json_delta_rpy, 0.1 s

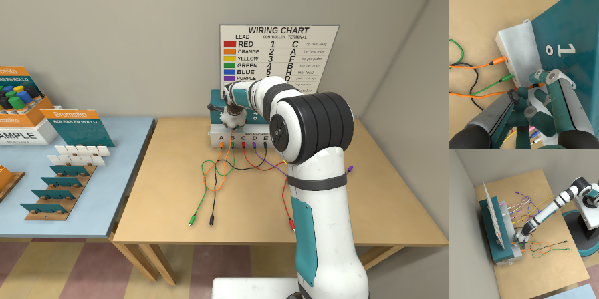R 746 150 971, 41 0 -91, 28 -95 13, 27, tips 0 24 106, 27 -9 146, 16 23 147, 4 -11 126, 23 9 79. Base. Head 0 45. Camera 24 188 1557, 71 0 -71, 0 -100 0

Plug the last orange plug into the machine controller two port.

{"arm": {"position": {"x": 2.2, "y": 0.1, "z": -0.2}, "grip": 0.22}}
